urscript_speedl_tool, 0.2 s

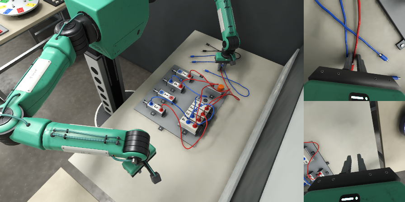R -43 742 218, 2 100 0, -69 1 -72, 20. L 437 944 904, 0 100 1, -100 0 5, 16. Base. Camera 956, 0 82 57, 100 1 0

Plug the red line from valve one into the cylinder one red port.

speedl(in_tool([0.000, 0.000, 0.000, 0.00, 0.00, 0.00]), a=5) # right
rq_move(210) # right
speedl(in_tool([-0.002, -0.003, 0.004, 0.00, -0.01, 0.01]), a=5) # left
rq_move(255) # left
set_base([0.000, 0.000, 0.00])
